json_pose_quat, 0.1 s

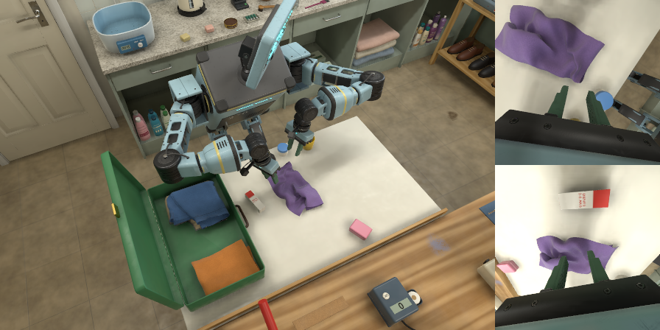R 467 -63 112, 15 24 -96, -91 -35 -23, 37. L 379 88 106, 9 -22 -97, -95 -30 -2, 35. Base. Camera 1115 -432 1240, -54 22 -81, 42 91 -3
{"right": {"position": [0.467, -0.063, 0.112], "rotation": [0.143, -0.823, 0.550, 0.006], "gripper": 0.037}, "left": {"position": [0.379, 0.088, 0.106], "rotation": [0.062, 0.800, -0.588, 0.100], "gripper": 0.035}, "base": [0.000, 0.000, 0.000]}

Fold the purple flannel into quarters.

{"right": {"position": [0.484, -0.067, 0.110], "rotation": [0.131, -0.864, 0.487, 0.006], "gripper": 0.040}, "left": {"position": [0.373, 0.082, 0.106], "rotation": [0.056, 0.834, -0.542, 0.086]}}
